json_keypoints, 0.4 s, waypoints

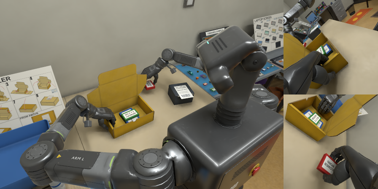R 624 -186 850, 18 -4 -98, 19 98 0, 53, tips 16 14 124, 21 81 125, 4 82 125, -13 81 122, -27 78 109. L 479 160 807, -1 -8 -100, 14 99 -8, 4, tips 16 -38 123, 22 -58 125, 4 -57 125, -12 -55 121, -27 -55 109. Base. Camera -134 380 1566, 63 -43 -65, -54 -84 2
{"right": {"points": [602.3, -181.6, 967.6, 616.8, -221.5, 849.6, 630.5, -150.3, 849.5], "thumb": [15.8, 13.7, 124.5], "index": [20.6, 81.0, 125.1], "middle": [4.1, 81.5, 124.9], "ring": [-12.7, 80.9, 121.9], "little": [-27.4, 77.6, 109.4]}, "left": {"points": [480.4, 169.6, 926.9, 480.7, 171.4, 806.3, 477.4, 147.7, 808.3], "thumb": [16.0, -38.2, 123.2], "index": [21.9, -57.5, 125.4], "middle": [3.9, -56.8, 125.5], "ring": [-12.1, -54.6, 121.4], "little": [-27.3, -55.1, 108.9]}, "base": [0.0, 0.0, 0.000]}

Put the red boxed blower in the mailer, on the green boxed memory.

{"right": {"points": [532.6, -187.4, 1020.7, 549.5, -219.0, 902.6, 558.0, -162.0, 902.6], "thumb": [14.8, 27.7, 122.5], "index": [20.3, 70.8, 124.1], "middle": [4.2, 77.8, 124.4], "ring": [-12.5, 78.8, 121.8], "little": [-27.3, 77.5, 109.4]}, "left": {"points": [480.3, 169.4, 926.7, 480.2, 169.1, 806.3, 477.4, 149.4, 808.0], "thumb": [16.7, -56.9, 115.6], "index": [20.2, -42.5, 119.3], "middle": [4.2, -53.9, 123.8], "ring": [-11.5, -51.0, 120.0]}, "base": [0.1, -0.2, 0.000]}
